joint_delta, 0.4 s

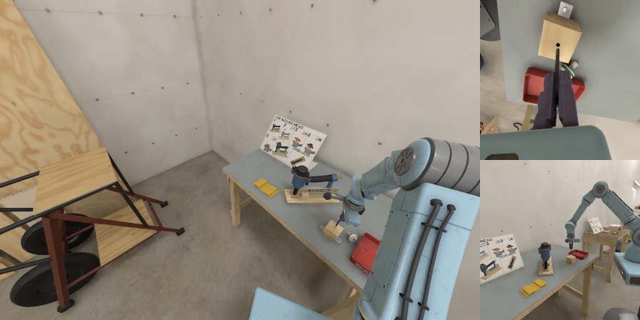R joints 9 38 0 109 -10 39 70, 540 -77 947, -1 0 -100, 100 1 -1, 4. Torso joints 584. Camera 21 214 1582, 73 27 -63, 34 -94 0

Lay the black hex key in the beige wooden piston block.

R500506499501504491503496
